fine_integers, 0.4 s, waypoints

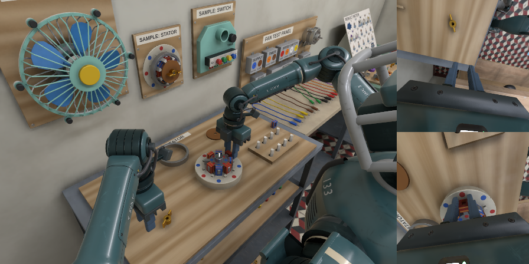R 463 -63 64, 0 0 -100, -100 0 0, 21. L 370 328 158, 0 0 -100, -100 -1 0, 24. Base. Camera 39 463 642, 60 -54 -59, -67 -74 -1
46304,-6305,6417,22185,-22200,19,2117,36959,32822,15826,-22296,22116,-28,2417,0,0,0

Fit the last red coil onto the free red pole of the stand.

46241,-5273,6316,22204,-22199,7,18,36964,32830,15791,-22296,22119,-30,2418,4,1,0
